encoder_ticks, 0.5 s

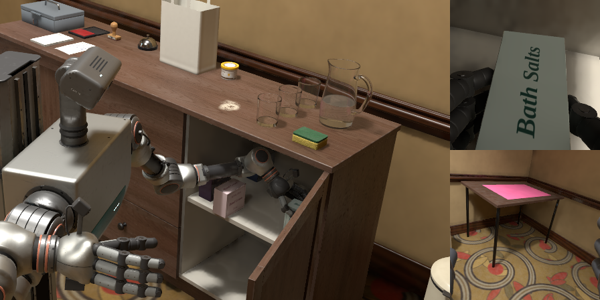R joints -7 64 72 120 -79 72 -107, 391 -473 609, 94 33 -9, 34 -91 25, 126, tips 0 -75 145, 23 74 147, 0 74 147, -23 74 147. L joints 8 41 26 63 -103 64 -156, 590 634 76, 75 -25 -62, -31 -95 0, 60, tips 0 41 145, 23 -35 147, 0 -36 147, -23 -39 147. Torso joints 385. Base. Camera 640 -1293 1240, -15 88 -45, 98 20 7
1972,2774,2869,3416,1144,2873,834,126,0,-75,145,23,74,147,0,74,147,-23,74,147,2136,2517,2347,2761,881,2778,277,60,0,41,145,23,-35,147,0,-36,147,-23,-39,147,385,0,0,2048

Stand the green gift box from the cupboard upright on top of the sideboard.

1972,2773,2870,3416,1144,2873,834,126,0,-75,145,23,74,147,0,74,147,-23,74,147,2133,2529,2346,2780,883,2786,301,41,0,27,143,23,-27,146,0,-29,146,-23,-32,146,385,0,0,2048
